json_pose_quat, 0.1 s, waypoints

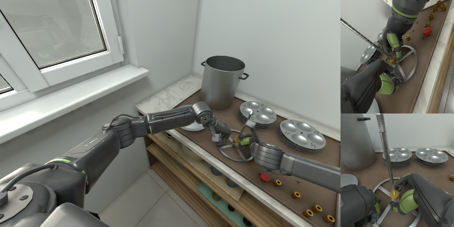R 577 -95 905, 31 52 -79, 82 -57 -5, 37, tips 15 21 124, 24 72 126, 6 73 125, -10 40 63, -21 39 57. L 548 -14 890, 1 0 -100, -57 82 -1, 0, tips 13 -45 122, 24 -46 122, 6 -53 125, -10 -43 56, -22 -42 51. Base. Camera 100 32 1439, 67 29 -68, 40 -92 0
{"right": {"position": [0.577, -0.095, 0.905], "rotation": [0.170, -0.842, -0.433, -0.274], "gripper": 0.037, "thumb": [0.015, 0.021, 0.124], "index": [0.024, 0.072, 0.126], "middle": [0.006, 0.073, 0.125], "ring": [-0.010, 0.040, 0.063], "little": [-0.021, 0.039, 0.057]}, "left": {"position": [0.548, -0.014, 0.890], "rotation": [0.005, -0.296, 0.955, -0.004], "gripper": 0.000, "thumb": [0.013, -0.045, 0.122], "index": [0.024, -0.046, 0.122], "middle": [0.006, -0.053, 0.125], "ring": [-0.010, -0.043, 0.056], "little": [-0.022, -0.042, 0.051]}, "base": [0.000, 0.000, 0.000]}

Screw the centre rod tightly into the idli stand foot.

{"right": {"position": [0.578, -0.095, 0.903], "rotation": [0.235, -0.717, -0.616, -0.226], "ring": [-0.010, 0.040, 0.066], "little": [-0.021, 0.039, 0.059]}, "left": {"position": [0.547, -0.013, 0.885], "rotation": [0.000, -0.298, 0.955, 0.001], "gripper": 0.001, "thumb": [0.020, -0.073, 0.105], "index": [0.020, -0.037, 0.117], "middle": [0.004, -0.037, 0.115]}}
